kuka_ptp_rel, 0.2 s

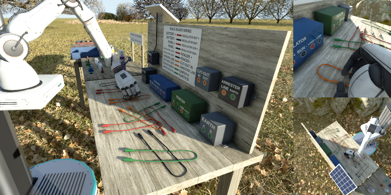R joints -42 48 105 125 -54 12, 609 266 16, 39 15 -91, 36 -93 0, 8, tips 25 46 154, 25 88 156, 9 62 105, -14 57 94, -30 56 84. Torso joints 591. Base. Camera 587 -822 495, 7 91 -42, 100 -8 0

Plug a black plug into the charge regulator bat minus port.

PTP_REL {A1 0.12, A2 1.74, A3 -1.07, A4 -0.81, A5 0.33, A6 0.78}
GRIP(8.1)
